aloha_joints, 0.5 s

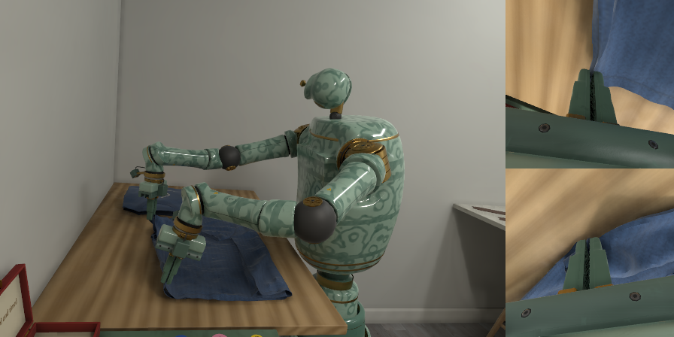R joints 78 8 -56 48 94 -115 -87, 639 -127 871, 2 5 -100, -41 -91 -5, 3. L joints 75 48 -76 94 88 -90 -17, 575 273 852, 28 0 -96, -96 0 -28, 3. Torso joints 288. Base. Camera 584 1171 1319, -20 -96 -19, -98 19 11
[1.309, 0.832, -1.326, 1.636, 1.541, -1.571, -0.300, 0.03, 1.359, 0.148, -0.983, 0.829, 1.634, -2.002, -1.520, 0.03, 0.288, 0.000, 0.000, 0.000]

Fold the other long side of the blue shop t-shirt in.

[1.350, 0.825, -1.323, 1.617, 1.635, -1.640, -0.299, 0.01, 1.399, 0.233, -0.972, 0.970, 1.751, -2.133, -1.127, 0.00, 0.288, 0.000, 0.000, 0.000]
